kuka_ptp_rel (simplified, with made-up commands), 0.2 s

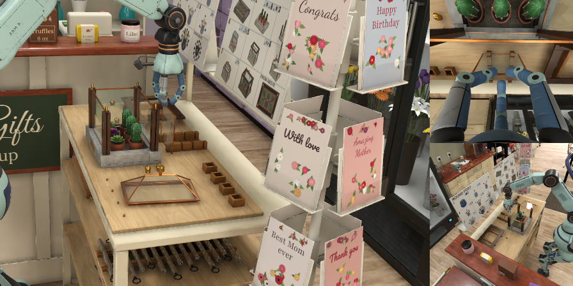R joints -12 27 83 -2 61 -49, 533 110 1013, 1 0 -100, 49 87 1, 19, tips 0 -17 147, 15 9 146, -16 9 146. Torso joints 266. Base. Camera 3 -1603 1617, 35 86 -38, 93 -35 7

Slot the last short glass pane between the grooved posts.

PTP_REL {A1 0.13, A2 0.16, A3 -0.26, A4 0.19, A5 0.13, A6 0.02}
GRIP(18.9)
